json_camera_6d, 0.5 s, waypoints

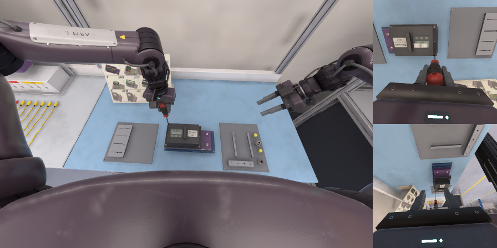R 325 -70 532, -67 37 65, -1 87 -50, 48. L -101 -67 571, 0 49 87, -99 -13 7, 33. Base. Head 0 60. Camera 691, 0 -49 -87
{"right": {"position": [0.325, -0.070, 0.532], "rotation": [0.746, 0.336, 0.575, -0.005, 0.866, -0.500], "gripper": 0.048}, "left": {"position": [-0.101, -0.067, 0.571], "rotation": [-0.149, 0.862, -0.484, -0.989, -0.130, 0.073], "gripper": 0.033}, "base": [0.000, 0.000, 0.000], "head": [0.001, 1.051]}

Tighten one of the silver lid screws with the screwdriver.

{"right": {"position": [0.325, -0.071, 0.532], "rotation": [0.747, 0.336, 0.573, -0.006, 0.867, -0.499], "gripper": 0.048}, "left": {"position": [-0.102, -0.065, 0.578], "rotation": [-0.797, 0.528, -0.294, -0.604, -0.692, 0.395], "gripper": 0.000}, "base": [0.000, 0.000, 0.000], "head": [0.002, 1.051]}
